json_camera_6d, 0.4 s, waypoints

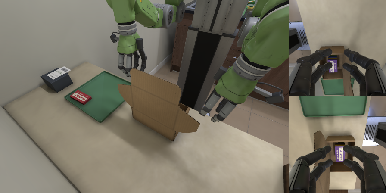R -41 -98 535, 9 75 66, 57 -58 58, 26, tips 18 -21 147, 18 20 146, -18 21 146, -18 -20 146. L 201 41 401, -12 64 76, -60 57 -57, 25, tips 18 21 147, 18 -21 146, -18 -21 146, -18 21 146. Base. Camera 542, -2 -70 -71
{"right": {"position": [-0.041, -0.098, 0.535], "rotation": [-0.817, -0.321, 0.479, 0.569, -0.582, 0.581], "gripper": 0.026, "thumb": [0.018, -0.021, 0.147], "index": [0.018, 0.020, 0.146], "middle": [-0.018, 0.021, 0.146], "ring": [-0.018, -0.020, 0.146]}, "left": {"position": [0.201, 0.041, 0.401], "rotation": [0.793, 0.521, -0.314, -0.597, 0.567, -0.567], "gripper": 0.025, "thumb": [0.018, 0.021, 0.147], "index": [0.018, -0.021, 0.146], "middle": [-0.018, -0.021, 0.146], "ring": [-0.018, 0.021, 0.146]}, "base": [0.000, 0.000, 0.000]}

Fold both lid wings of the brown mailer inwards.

{"right": {"position": [-0.083, -0.079, 0.511], "rotation": [-0.815, -0.298, 0.497, 0.568, -0.579, 0.585], "gripper": 0.026, "thumb": [0.018, -0.020, 0.147], "index": [0.018, 0.020, 0.146], "middle": [-0.018, 0.020, 0.147], "ring": [-0.018, -0.020, 0.146]}, "left": {"position": [0.158, 0.039, 0.389], "rotation": [0.814, 0.492, -0.308, -0.570, 0.576, -0.586], "gripper": 0.026, "thumb": [0.018, 0.019, 0.147], "index": [0.018, -0.020, 0.146], "middle": [-0.018, -0.020, 0.146], "ring": [-0.018, 0.020, 0.146]}, "base": [0.000, 0.000, 0.000]}
